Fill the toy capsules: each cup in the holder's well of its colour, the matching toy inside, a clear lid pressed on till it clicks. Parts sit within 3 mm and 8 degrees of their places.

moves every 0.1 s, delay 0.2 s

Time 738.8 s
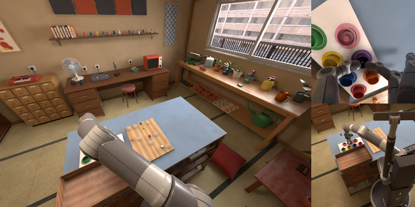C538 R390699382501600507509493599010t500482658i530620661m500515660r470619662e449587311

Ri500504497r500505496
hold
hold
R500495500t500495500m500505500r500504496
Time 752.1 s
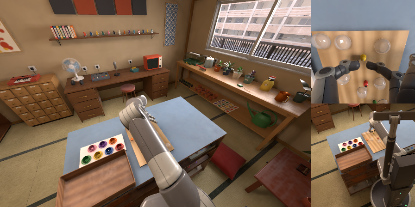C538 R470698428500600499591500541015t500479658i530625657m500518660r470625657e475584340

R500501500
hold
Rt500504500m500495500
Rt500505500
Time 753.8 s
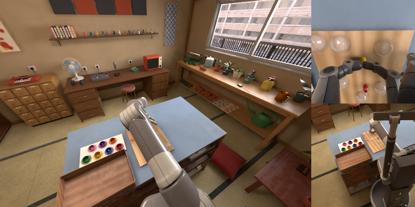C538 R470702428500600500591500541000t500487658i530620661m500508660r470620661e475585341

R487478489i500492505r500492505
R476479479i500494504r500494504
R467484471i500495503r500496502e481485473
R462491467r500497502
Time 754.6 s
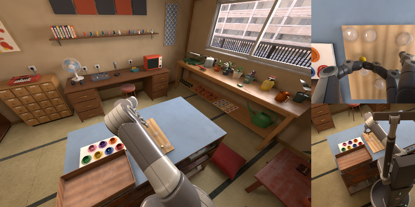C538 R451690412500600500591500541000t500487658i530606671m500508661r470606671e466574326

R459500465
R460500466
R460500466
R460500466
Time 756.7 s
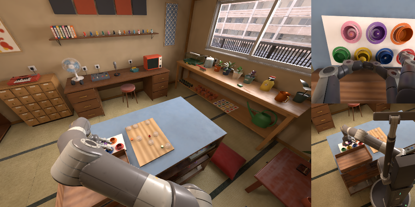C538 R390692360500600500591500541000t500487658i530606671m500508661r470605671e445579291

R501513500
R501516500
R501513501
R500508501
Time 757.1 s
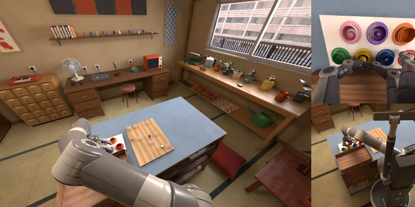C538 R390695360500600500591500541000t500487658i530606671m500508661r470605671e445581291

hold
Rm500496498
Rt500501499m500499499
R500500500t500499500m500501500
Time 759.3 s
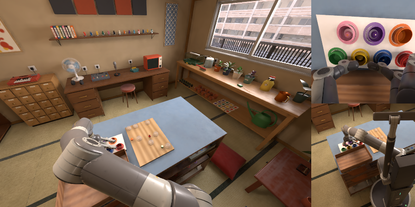C538 R393693362500600500590500543022t500476658i530624658m500522660r470622659e446578292

R543499526500492499500
R544500526501492499500
R544500526501493499500
R544500526500493499500e512493517
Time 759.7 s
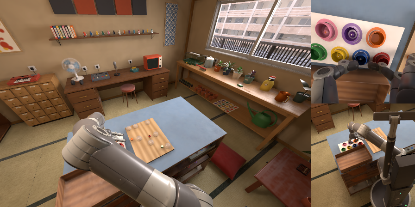C538 R410691372501600500585499553022t500476657i530624658m500522660r470622659e452571299

R544500526500492499500
R543500525501493499500
R540500524501493499500
R534500520500494499500
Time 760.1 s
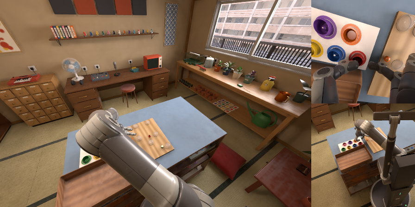C538 R430692384502600501578498563022t500476657i530624658m500522660r470622659e458568306

R526502516500496499500
R517504510
R509504505500499500500
R503503501
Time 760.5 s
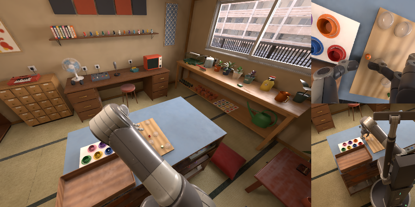C538 R444692393502600502572497569022t500476657i530624658m500522660r470622659e464566314

R501502500
hold
hold
hold
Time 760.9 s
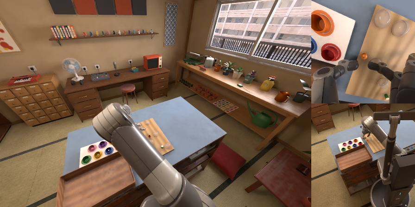C538 R447693394502600502571497570022t500476657i530624658m500522660r470622659e465566315

R501504501
R502510502
R502518503
R502523503
R501520502
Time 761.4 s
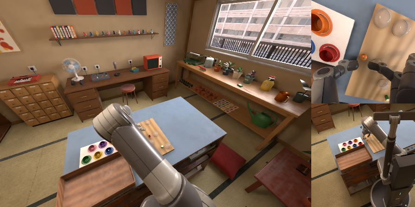C538 R447696395503600502571497570022t500476657i530624658m500522660r470622659e464567316

R500512501501499500500
hold
R501501499
hold
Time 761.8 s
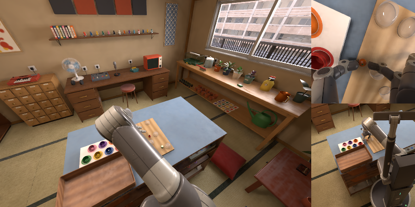C538 R448704396503600502571497570022t500476657i530624658m500522660r470622659e463572319

R500500500t500505500i500501499m500496500r500502498
Rm500495500
Rt500505500
Rt500504500m500495500
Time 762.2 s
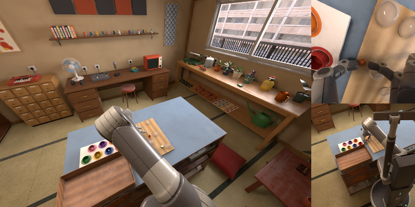C538 R448704395503600503571496571021t500477658i530623658m500522660r470622659e463572319

Rm500495500
Rt500499500i500501499m500498499r500502498
Ri500499501r500500499
Rt500499499i500498501r500499500
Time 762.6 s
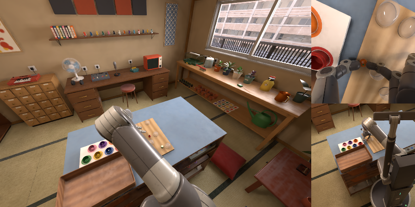C538 R448704396503600503571496570013t500481658i530623659m500518661r470621660e463572319

Rt500502499i500498501m500497499
Ri500499501r500502498
Ri500496503
R500499500m500498499
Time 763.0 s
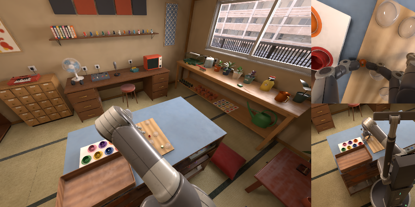C538 R448704395503600503571496570014t500480658i530620661m500517660r470616665e463572319

R500496500i500497502
R499491500i500499501
R495484499
R488479499
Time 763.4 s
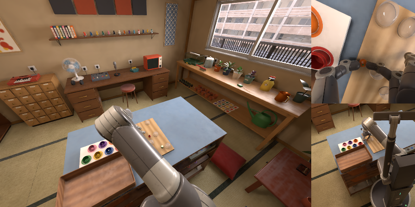C538 R448703395503600503571496570014t500480658i530616664m500517660r470615665e463572319

R475479497
R463482495
R455489494
R452494495
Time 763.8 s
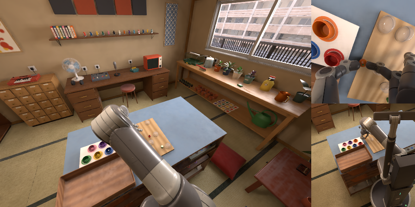C538 R440694395502600503571496570014t500480658i530616664m500517660r470615665e463569316

R453498495
R457500495
R464502495
R473503496
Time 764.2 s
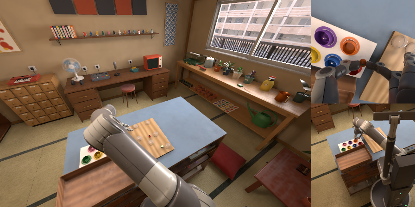C538 R419692392503600502571496570014t500480658i530616664m500517660r470615665e457575312

R483504498
R491503499
R497503499
R499502500
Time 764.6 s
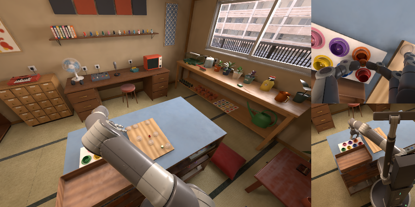C538 R409693391503600503571496570014t500480658i530616664m500517660r470615665e453581312

hold
hold
hold
R500502500
R499505500
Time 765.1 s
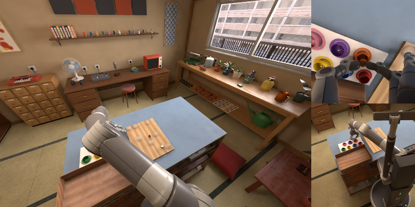C538 R408694391503600503571496570014t500480658i530616664m500517660r470615665e452582312

R499509500
R499510500
R499509500
R500506500
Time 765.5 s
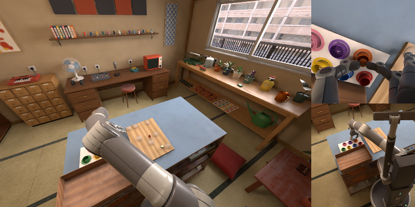C538 R408697391503600503571496570014t500480658i530616664m500517660r470615665e452584313

hold
Rt500501499m500498499r500504497
Rt500501500m500499500r500501499
R500500500t500499500m500501500r500501500
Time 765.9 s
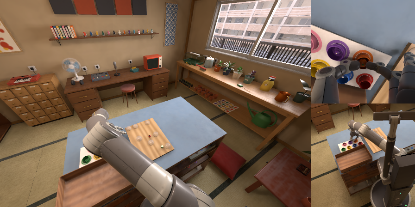C538 R408699391503600503571496571014t500480658i530616664m500517660r470615665e451585313

Rt500498500m500502500r500499501
Rt500496500m500504500
Rt500496500i500504497m500504500r500503497
Ri500506495r500506495
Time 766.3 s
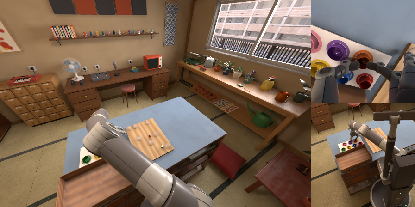C538 R408699391503600503571496570016t500479658i530616664m500518660r470616665e451585313

Ri500506495r500508494
Ri500505496r500506495
Rr500503497
Ri500502498
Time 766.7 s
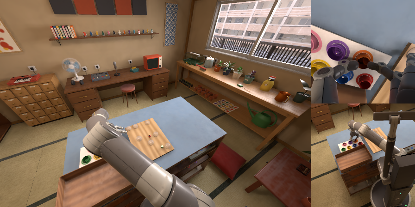C538 R408699391503600503571496570022t500476658i530623659m500522661r470623659e451585313

Rr500502498
Ri500502498r500504496
Ri500503497
hold
R500499500
R500495500
R501490500
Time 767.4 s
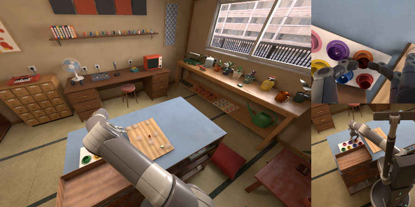C538 R408699391503600503571496570023t500476658i530622659m500522661r470622660e451585313

R508484501e503490496
R516480502t500504500i500503497m500496500r500503497e506484495
R529482505t500501500i500501499m500497499r500502498e511478498
R541487507499499500500t500503500i500503497m500497500r500503497e516475502
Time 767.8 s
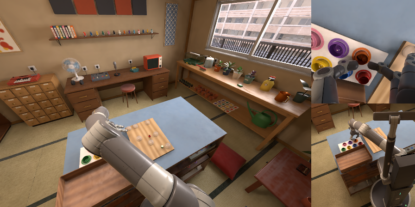C538 R410694391503600503571496570022t500476658i530622659m500522661r470622660e452582312

R549494507499498501500t500501500i500502498m500498499r500503498e518477505
R551498507i500501499r500501499e519479507
R551499507499499500500i500504497r500503497e519482508
R551499508499498500500t500501499i500502498m500498499r500499500
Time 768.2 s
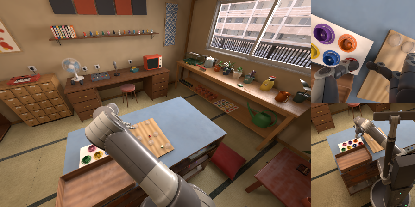C538 R428689394501600502570498572016t500478658i530621661m500518660r470622660e458572312

R551500508499498500500i500504496m500499500r500502498
R550500508i500499500m500499500r500498501
R551500507499499500500t500501500i500496503m500499500r500497503
R551500507499498500500i500501499r500501499
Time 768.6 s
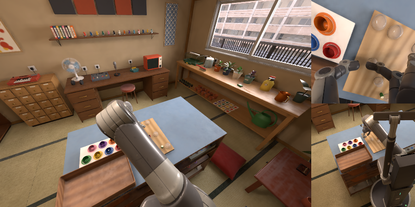C538 R450689397500600501568499574014t500479657i530623658m500517659r470622659e467564317

R550500508499498500500i500504497m500501501r500504497
R547500507i500504497
R539501506500499500500
R530502504500499500500
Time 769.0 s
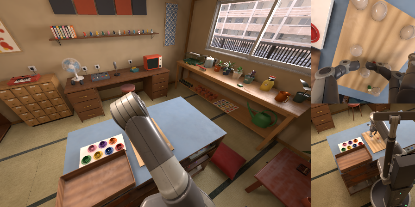C538 R473689401500600500566500575013t500480657i530624657m500517660r470624658e477559322

R520503502
R510504502
R503503501
R501502500
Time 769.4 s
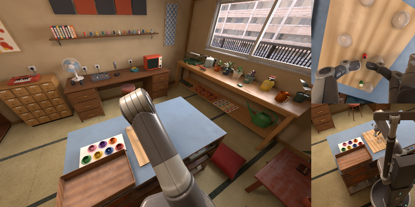C538 R484690402499600500565500576014t500480658i530625657m500517660r470625657e484558326

hold
hold
hold
R500505501
R501511501
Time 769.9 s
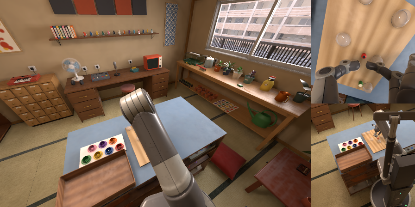C538 R485691402500600500565500576014t500480658i530625657m500517660r470625657e484558327

R502518502
R502522502
R502519501
R500512500
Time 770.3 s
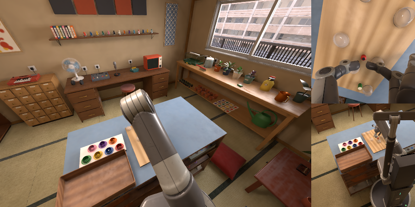C538 R485696403500600500565500576014t500480658i530625657m500517660r470625657e483561329

R500505499
hold
R501500500
Rt500504500m500496500
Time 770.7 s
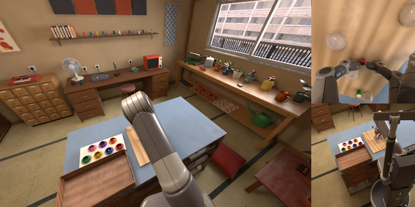C538 R485702403500600500565500576014t500480658i530625657m500517660r470625657e483564332

R500500500t500505500m500495500
Rm500495500
Rt500504500m500495500
Rt500504500m500495500
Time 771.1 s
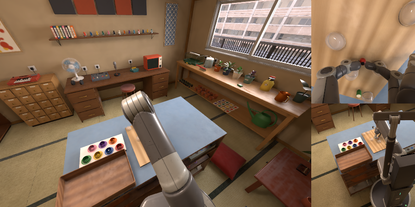C538 R485702403500600500565500576007t500483658i530625657m500514660r470625657e483564332

Rt500499500m500499499
Rt500499499i500497503m500498498r500497503
Ri500495504r500496504
Rt500502499m500497499
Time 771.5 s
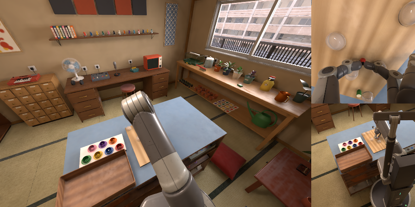C538 R485701403500600500565500576004t500484658i530625657m500512661r470625657e483564332

Rr500497503
Ri500496503
R500499500
R500495500
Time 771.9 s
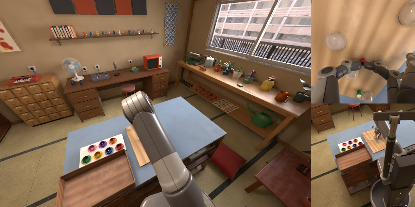C538 R485702403500600500565500576004t500484658i530619661m500511660r470621660e483564332

R499490500
R494484497e496493490
R487480494
R474479489
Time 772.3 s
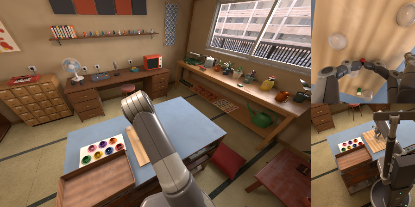C538 R485699403500600500565500576004t500484658i530616664m500511661r470618663e483563331

R463483484
R456490481
R454496480
R453499480
